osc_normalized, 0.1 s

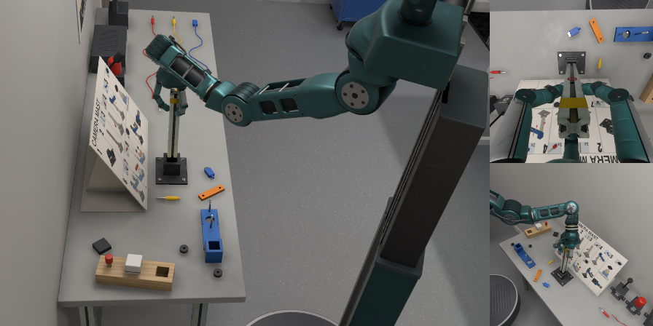R 591 -205 259, -2 0 -100, 11 99 0, 25, tips 0 -21 152, 22 13 151, -14 8 151. Base. Camera 74 1103 1360, 15 -72 -68, -94 -31 12

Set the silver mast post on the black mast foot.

[-0.002, 0.003, -0.013, 0.000, 0.000, 0.000, 0.86, 0.000, 0.000, 0.000, 0.000, 0.000, 0.000, 0.000, 0.000, 0.000, 0.000, 0.000, 0.000]
